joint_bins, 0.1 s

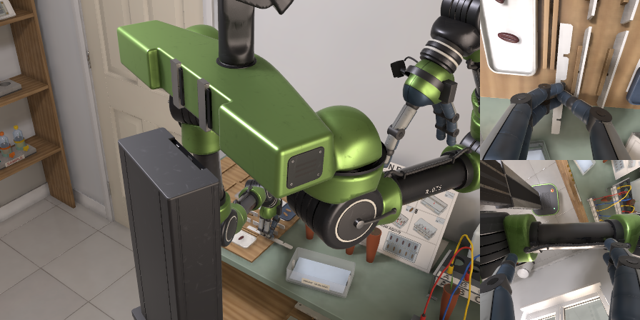R joints 4 80 131 3 109 -2, 244 -236 1645, 0 0 -100, 100 0 0, 126, tips 0 -75 146, 12 74 147, -12 74 147. L joints 35 -1 79 15 -40 157, 443 456 878, 0 0 -100, 94 35 0, 0, tips 0 4 144, 12 -4 146, -12 -4 146. Torso joints 842. Base. Camera -432 -760 2128, 45 72 -54, 85 -53 0

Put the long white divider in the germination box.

128 128 128 128 128 128 255 128 128 128 128 128 128 128 128 128 128 128 129 128 127 129 1 128 128 128 128 128 128 128 128 128 128 128 128 128
